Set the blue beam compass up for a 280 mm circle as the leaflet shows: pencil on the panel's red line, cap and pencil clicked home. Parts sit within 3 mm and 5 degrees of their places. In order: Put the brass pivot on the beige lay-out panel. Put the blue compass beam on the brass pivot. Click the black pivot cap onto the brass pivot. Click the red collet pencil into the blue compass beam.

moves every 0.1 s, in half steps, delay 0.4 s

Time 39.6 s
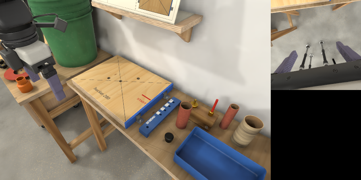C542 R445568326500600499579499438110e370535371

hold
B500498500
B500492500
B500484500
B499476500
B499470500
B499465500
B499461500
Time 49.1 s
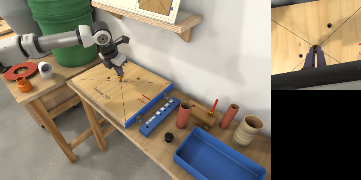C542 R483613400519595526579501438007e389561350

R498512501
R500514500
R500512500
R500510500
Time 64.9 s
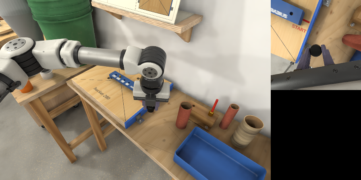C542 R513613349504598520599499485030e421557349

R437490610
R440492607502500499500
R449496592
R459498573
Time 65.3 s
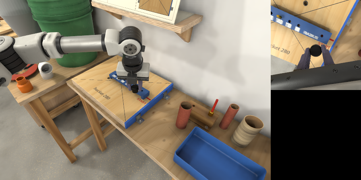C542 R499609371503598520599500486030e407557351

R471506551
R484512528
R494514511
hold
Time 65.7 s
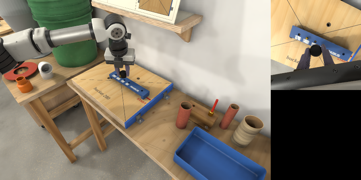C542 R487607392503598520599500486030e400557351

hold
R500498500
hold
hold
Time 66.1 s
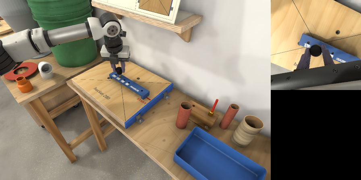C542 R482609399503598521599500486030e398558351

hold
R502504499
R502510499
R502514499
R502512499
R502512499
R500512500
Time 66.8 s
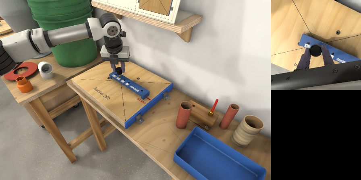C542 R482610400503598521599500486030e398558351

R500512500
R500512500
R500514500
R500514500
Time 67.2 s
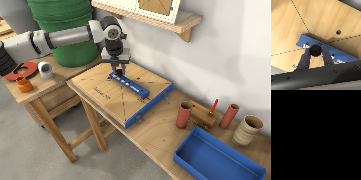C542 R483612399503598521599500486030e398559351

R500512500
R500514500
R500518500
R500520500
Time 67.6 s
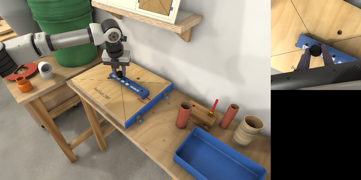C542 R483615399503598521599500486030e398561351

R500502500
hold
hold
hold
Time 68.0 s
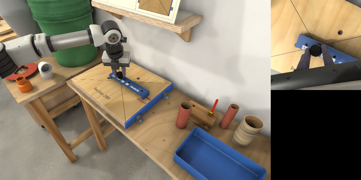C542 R483615399503598521599500486030e398561351

hold
hold
R500502500500500500516
hold
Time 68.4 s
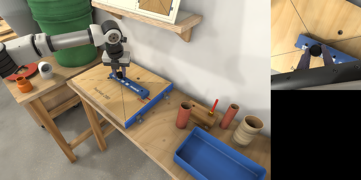C542 R483615399503598521599500486030e398561351

hold
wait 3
R500492500
R500476500
R506460493
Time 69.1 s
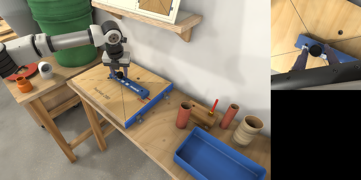C542 R483616399503598521599500486046e398561351

R519452479500502500500
R539452458502506499500
R559454433503510501500
R575464413504512500500
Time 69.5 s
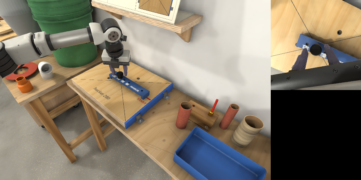C542 R483613399503598521599500486046e398560351

R586478398504514498500
R589490394504514498500
R596494396504516498500
R600494401502518499497
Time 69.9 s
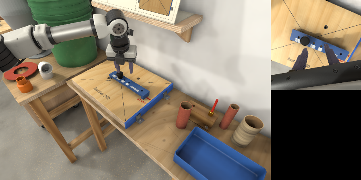C542 R492603389504597522598500481046e402555350

R606492405502522499500
R610488409502522499500e598500475
R614486414504522498500e606502467
R619488421504524498500
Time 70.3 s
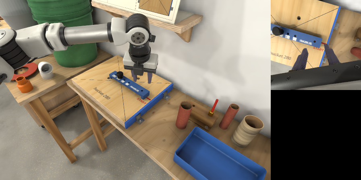C542 R511601368507597524596500471046e414551349

R623492430501524497500
R620500440501522497500
R612512456501520497500
R599526477501518497500
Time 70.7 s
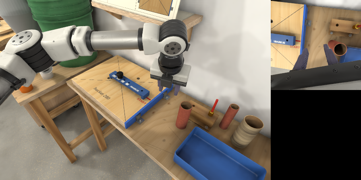C542 R533598350511596525590501457043e434551344

R584544500501514497500
R570558517502510499500
R554568525
R535564527501502497500
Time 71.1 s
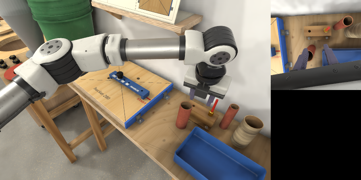C542 R557599339516596523582500443043e456552332

R517552521
R505534513
R502516504
hold
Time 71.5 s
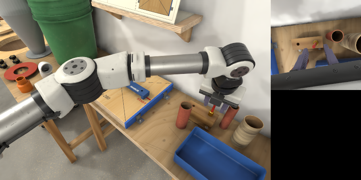C542 R570611341517596522579501439043e470559322

hold
hold
R499500503500500500481
R498498505500500500460
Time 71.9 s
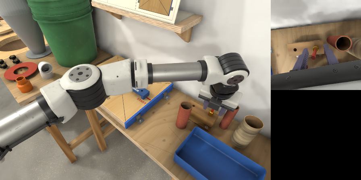C542 R572616343518596523579500438043e471563321

R500498504500500500460
R501498502500500500460
R500500500500500500463
hold
hold
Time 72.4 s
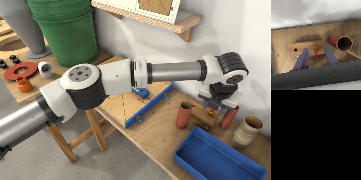C542 R571616344518596523579500438043e471563321

R500498500
R500482500
R500466500
R499452498
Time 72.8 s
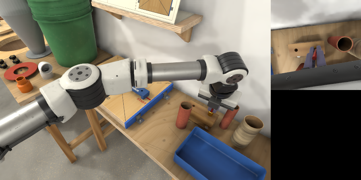C542 R572616344518596523579500438007e471563321

R497450499
R483458505
R467468514
R439480525
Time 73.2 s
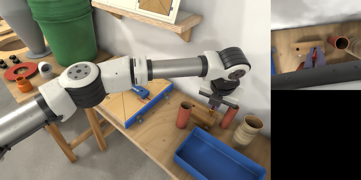C542 R571612344518596523579500438006e471562321

R419486533
R396494543
R385500545
R379506548
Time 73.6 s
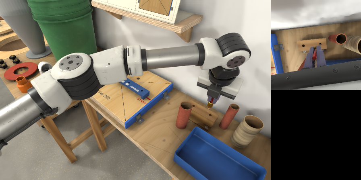C542 R567604345518596523579500438006e468557323

R380506549501500502500e384504554
R385504556
R389500561
R398494561
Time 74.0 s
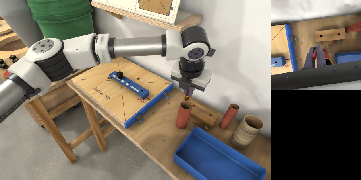C542 R546603354519595523579499438006e448554338

R408490560
R425490550
R444494538
R468504522
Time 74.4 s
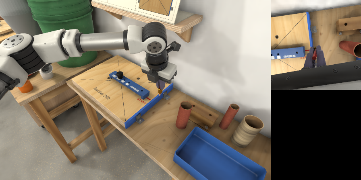C542 R523603365518595524579500438006e425555348

R485514511
hold
hold
R500500500
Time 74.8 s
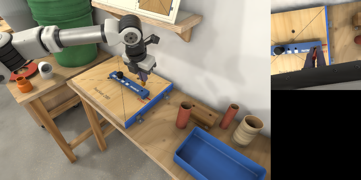C542 R509602374518596523579500438006e410554350

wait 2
R503504501
R504506500
R504510500
R502510499
